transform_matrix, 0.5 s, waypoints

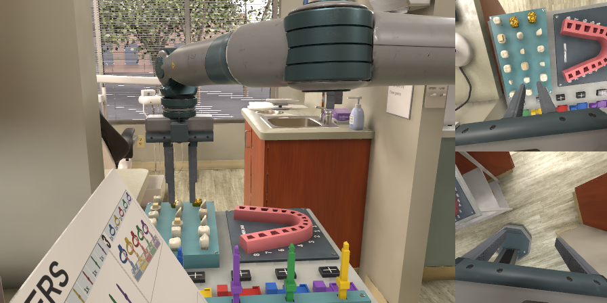R 476 -213 228, 0 0 -100, 0 -100 0, 128. L 653 428 96, 0 0 -100, -86 -51 0, 30. Base. Camera 246 1055 374, 42 -87 -24, -90 -44 0
right matrix: 1.000 0.000 -0.002 0.476 0.000 -1.000 0.000 -0.213 -0.002 0.000 -1.000 0.228; gripper: 0.128
left matrix: 0.510 -0.860 0.002 0.653 -0.860 -0.510 -0.002 0.428 0.003 -0.001 -1.000 0.096; gripper: 0.030
base: 0.000 0.000 0.000

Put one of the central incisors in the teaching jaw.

right matrix: 1.000 0.000 -0.001 0.477 0.000 -1.000 0.000 -0.212 -0.001 0.000 -1.000 0.228
left matrix: 0.500 -0.863 0.073 0.704 -0.866 -0.499 0.037 0.461 0.004 -0.082 -0.997 0.062
base: 0.000 0.000 -0.001
